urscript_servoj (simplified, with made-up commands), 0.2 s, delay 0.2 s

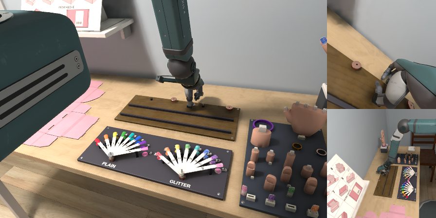R joints 10 83 83 -24 0, 636 -85 813, 2 0 -100, 99 -17 2, 13, tips 18 27 107, 17 67 108, 6 43 74. Torso joints 863. Base. Camera -45 -256 1273, 76 33 -56, 34 -93 -9
servoj([0.1726, 1.4416, 1.4555, -0.4238, -0.0009])
rq_move(222)
set_thumb([0.018, 0.027, 0.107])
set_index([0.017, 0.067, 0.108])
set_middle([0.006, 0.043, 0.074])
set_torso([0.863])
set_base([0.000, 0.000, 0.0000])

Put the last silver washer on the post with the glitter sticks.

servoj([0.1692, 1.4708, 1.4273, -0.4256, 0.0019])
rq_move(221)
set_thumb([0.017, 0.028, 0.107])
set_index([0.017, 0.066, 0.108])
set_base([0.000, 0.000, 0.0001])
